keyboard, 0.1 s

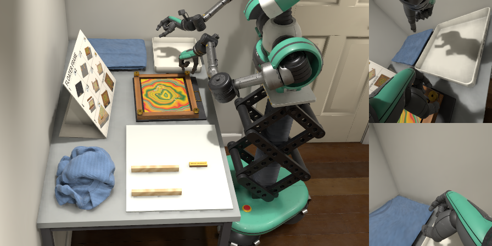R -43 1149 2121, -74 67 -10, -30 -19 93, 22, tips 15 21 124, 15 73 126, 6 44 74, -10 40 66, -21 39 60. L 103 1242 1934, 1 100 -3, 84 -2 -54, 22, tips 15 -21 124, 15 -73 125, 6 -43 74, -10 -40 66, -21 -39 60. Base. Camera 1300, 4 63 78, 100 -7 0

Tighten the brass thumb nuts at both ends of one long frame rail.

L> r9
